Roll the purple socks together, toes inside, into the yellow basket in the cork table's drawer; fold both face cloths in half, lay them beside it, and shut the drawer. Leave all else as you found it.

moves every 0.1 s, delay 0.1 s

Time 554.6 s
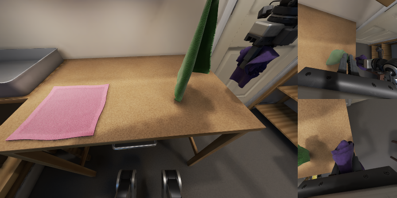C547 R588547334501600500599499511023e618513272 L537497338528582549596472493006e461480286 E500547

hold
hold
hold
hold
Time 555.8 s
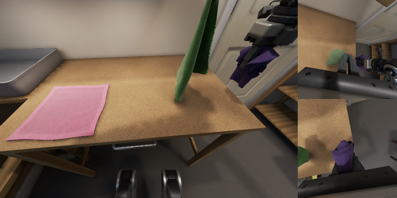C547 R588547334501600500599499511023e618513272 L537497338528582549596472493006e461480286 E500547

hold
hold
hold
hold
hold
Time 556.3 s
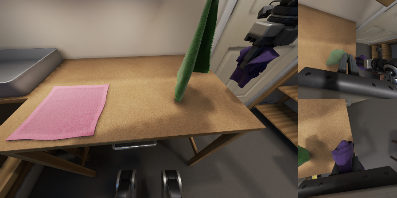C547 R588547334501600500599499511023e618513272 L537497338528582549596472493006e461480286 E500547

hold
hold
hold
hold
hold
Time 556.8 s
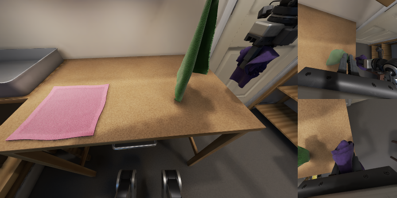C547 R588547334501600500599499511023e618513272 L537497338528582549596472493006e461480286 E500547

hold
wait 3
L500500499500501500500
L501503495501506503500
L502506491501511507500
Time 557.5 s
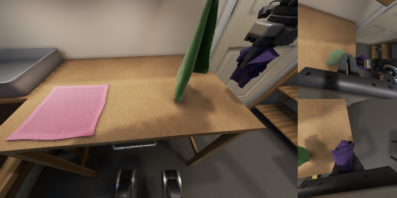C547 R588547334501600500599499511023e618513272 L537497338528582549596472493006e461480286 E500547

L503508488501513508500
L503510487501513508500
L500513488501513509495
L497516488500513509500
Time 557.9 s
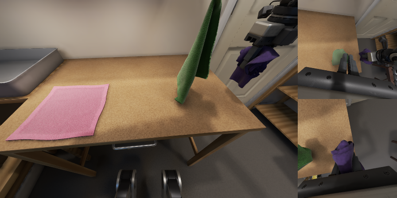C547 R588547334501600500599499511023e618513272 L538501333527585546595482476006e460481287 E500547

L494521490497509507500
L490525491494504506500e491504506
L486531492492501506500e489506507
L482536491492501506500e486509510
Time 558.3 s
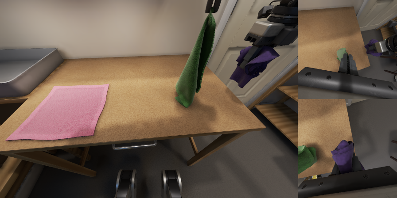C547 R588547334501600500599499511023e618513272 L536509329524589539593491464004e457483289 E500547

L480539491492501506500e484512512
L479539491492501506500e484512511
L478538490492498506500
L476537489492495507500
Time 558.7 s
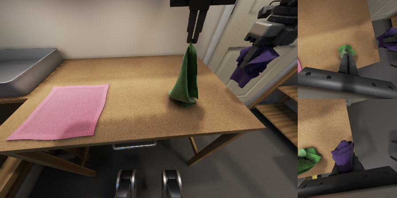C547 R588547334501600500599499511023e618513272 L528525325516595528593495463004e450487293 E500547

L474537488492494507500
L473537487492493506500
L472537487492493506500
L473536487492493507500e486509505
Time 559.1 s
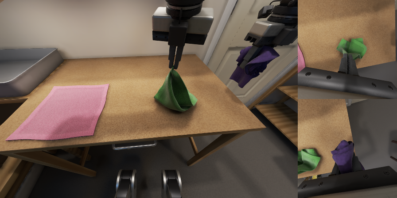C547 R588547334501600500599499511023e618513272 L517541320506598517596499471004e443493297 E500547

L473534487493493507500e487507503
L473530487494492506500
L471527487496492506500
L471524487497491506500
